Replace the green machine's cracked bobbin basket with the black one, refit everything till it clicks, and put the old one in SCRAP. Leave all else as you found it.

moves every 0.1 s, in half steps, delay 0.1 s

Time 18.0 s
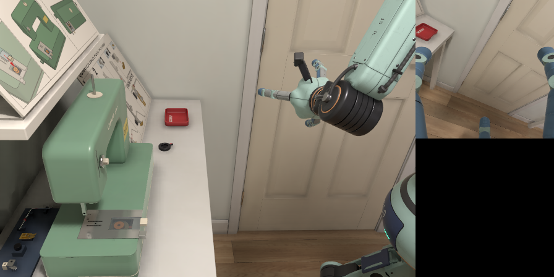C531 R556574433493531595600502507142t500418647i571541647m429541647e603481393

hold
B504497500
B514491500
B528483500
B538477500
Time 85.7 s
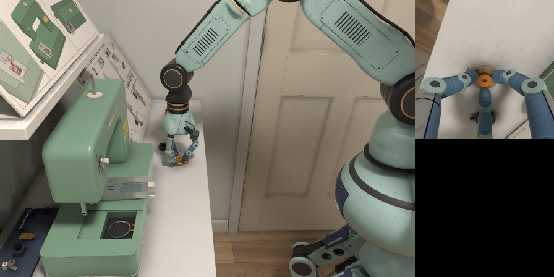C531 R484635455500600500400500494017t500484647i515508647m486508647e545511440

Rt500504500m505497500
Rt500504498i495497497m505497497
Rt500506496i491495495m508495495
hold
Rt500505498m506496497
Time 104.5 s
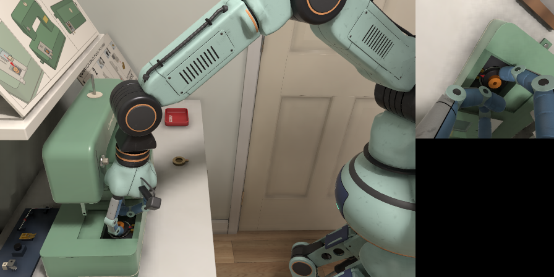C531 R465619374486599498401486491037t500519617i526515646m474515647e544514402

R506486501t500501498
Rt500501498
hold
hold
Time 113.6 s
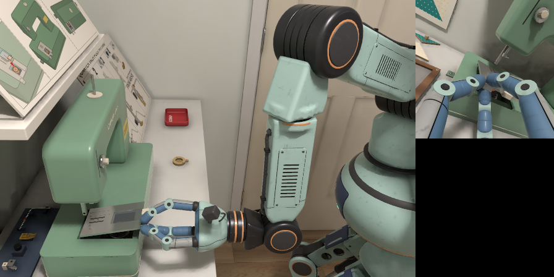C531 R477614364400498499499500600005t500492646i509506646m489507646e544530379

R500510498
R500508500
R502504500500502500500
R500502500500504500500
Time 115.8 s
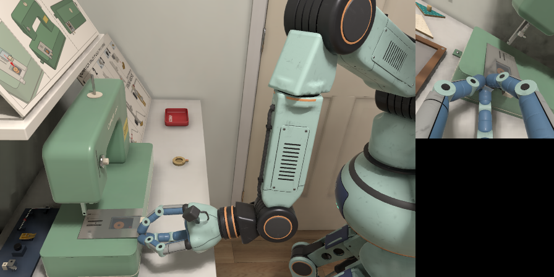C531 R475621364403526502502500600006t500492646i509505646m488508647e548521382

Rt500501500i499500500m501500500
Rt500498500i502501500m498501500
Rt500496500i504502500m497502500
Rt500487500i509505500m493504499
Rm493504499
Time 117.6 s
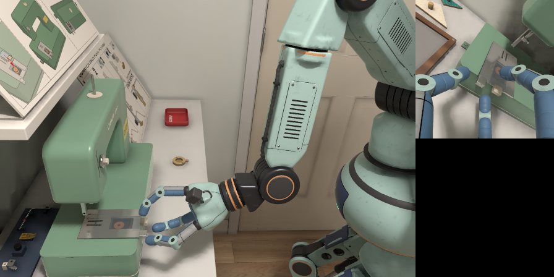C531 R478614367412546486479488597046t500469647i527515646m474516647e554504396

R485474517530458472500
R480480514532454476500
R476488513537452477500
R472494511541452478500
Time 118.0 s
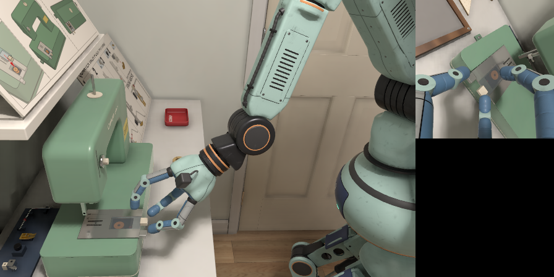C531 R474611370430566475445472579046t500469647i527515646m473516647e559495407

R471496509543450480500
R471498507545446482500
R470498505550446483500
R470498505552448483500
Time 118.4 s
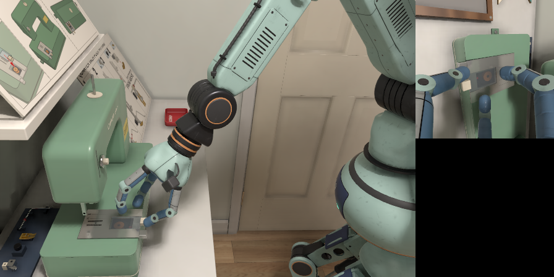C531 R468610372450584478417460538046t500469647i527515646m473516647e557497409

R475500507550454485500
R478500504545462488500
R484500503533474490500
R490500502519484494500
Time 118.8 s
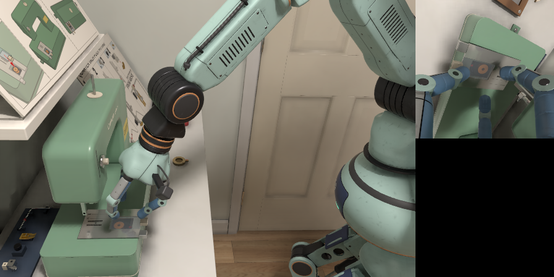C531 R464611374463593495407463499046t500469647i527515646m473516647e553502404

R496500501510492498500
hold
hold
hold
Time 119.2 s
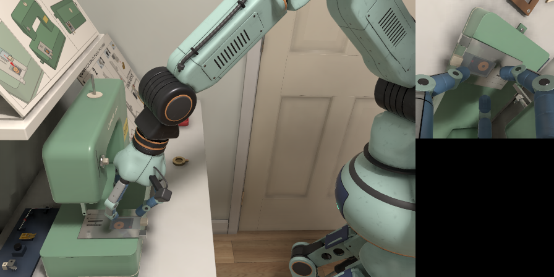C531 R464611374464593498407464494046t500469647i527515646m473516647e552503404

hold
hold
R502500498
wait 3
Rt500517501i501501500m499500500
Rt500527493
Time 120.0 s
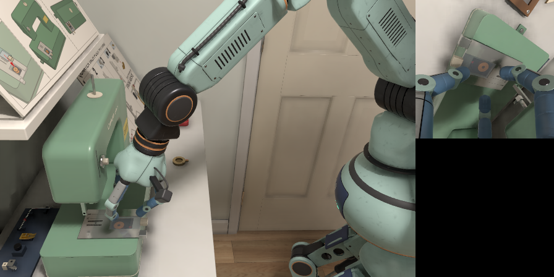C531 R464611374464593498407464495046t500469647i527515646m473516647e552503404

Rt500531486
Rt500532480
Rt500525482
hold
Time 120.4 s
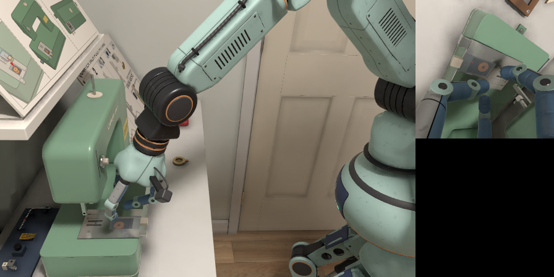C531 R464611374464593498407464495032t500508632i528516646m473516647e552503404

hold
hold
Rt500501498
Rt500501495
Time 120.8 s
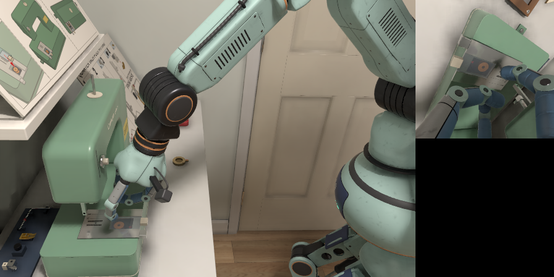C531 R464611374464593498407464495039t500519623i528516646m473516647e552503404

hold
hold
R496506501t500500498
R494512501t500500499
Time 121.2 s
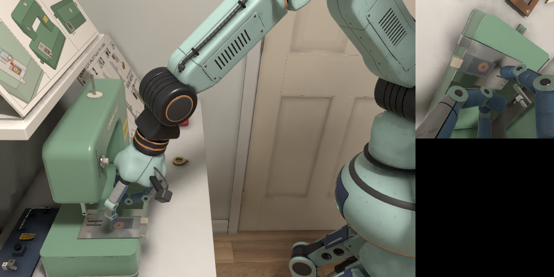C531 R463611374464593498407464495040t500520618i528516646m473516647e552504403

R492522501
R490528500
R488530500t500500501
R490526502
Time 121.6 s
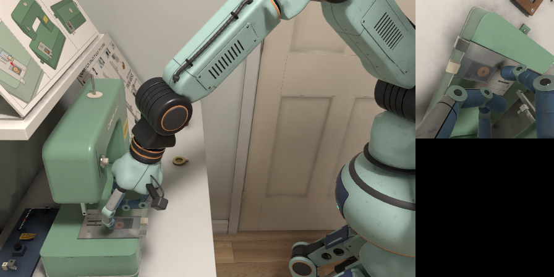C531 R461617374464593498407464495040t500520618i528516646m473516647e549507403

R494522501500500500500t500500502
R498516500
R500512500t500500502
R500514500m499501500
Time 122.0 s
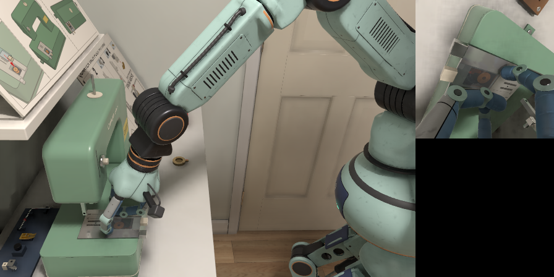C531 R460620374464593498407464495040t500520620i528516646m473516646e547510402

R500518500t500499502
R500520500t500499502i499499501m498501501
R500520500m498500502
R500522500501500496500t500500498i499497502m498500503
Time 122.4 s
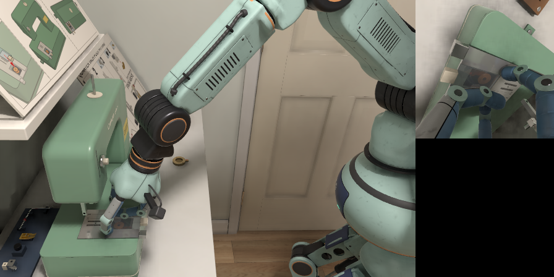C531 R461620374463593498407463495040t500519622i528517646m472517646e547510402

Ri500496503m498499504
Ri500495503
hold
hold
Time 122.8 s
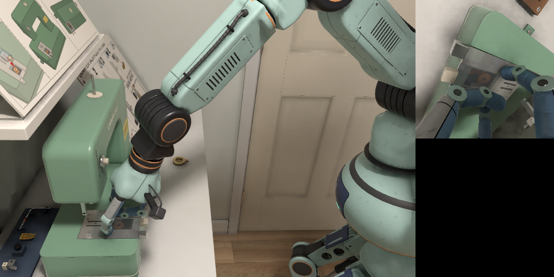C531 R461620374463593498407462495039t500519620i527516648m472516648e547510402

R498520502
R498516502
R500508502
R500500502
R504486501t500500502i502500496m499501496
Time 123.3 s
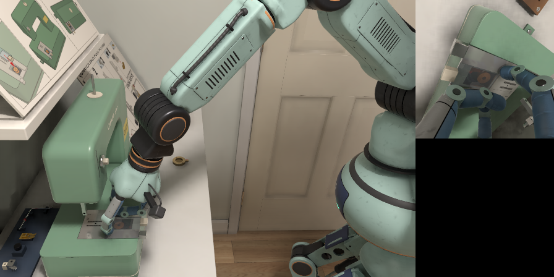C531 R461620374464593498407463495039t500519620i527516649m473516649e547509402

R508472501t500501499i507503496m496503496
R510464500i502503497m500501497
R510466500i500501500
R508476501m502499501
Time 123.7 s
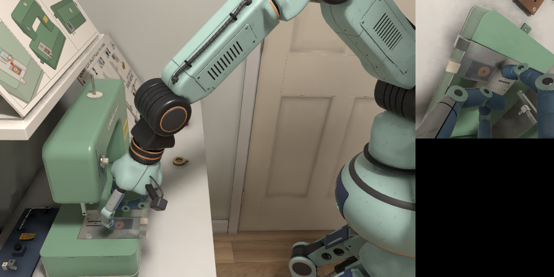C531 R462614374464593498407464494043t500520619i531517646m471517645e551505403

R508486501i498499501
R504492499t500500501
hold
Rt500499502i499500500
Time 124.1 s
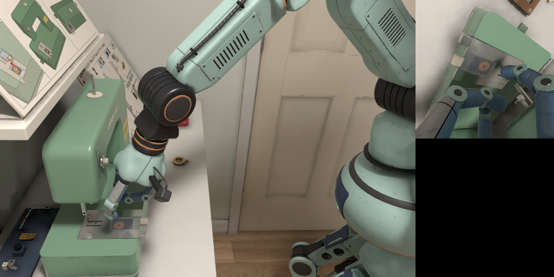C531 R464611374464593498407464494041t500520619i529516647m472516646e552503404

Rt500499502
Rt500484515i493497500m506496500
R507502503500502498500t500454525i501500500m499500500
R518502507499504496500t500455521
